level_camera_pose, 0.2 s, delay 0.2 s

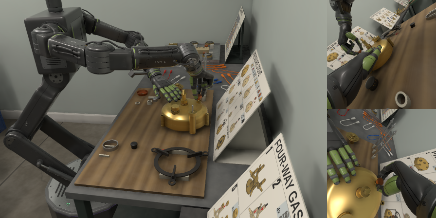R 115 484 1033, -1 100 0, 57 1 82, 18, tips 15 30 124, 24 62 126, 6 64 125, -10 40 61, -21 39 55. L -28 571 1127, 18 93 -33, -43 38 82, 30, tips 55 -104 74, 27 -143 98, 4 -154 101, -18 -144 98, -40 -123 85. Base. Camera 601, -3 46 89, 100 5 0
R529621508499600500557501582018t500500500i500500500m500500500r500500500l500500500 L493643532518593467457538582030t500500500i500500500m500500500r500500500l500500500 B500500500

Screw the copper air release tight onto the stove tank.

R529621508500600500593500538003t502521493i498488496m499490496r500501496l500501497 L492647533514595473455530584015i500503503m501520518r501506507
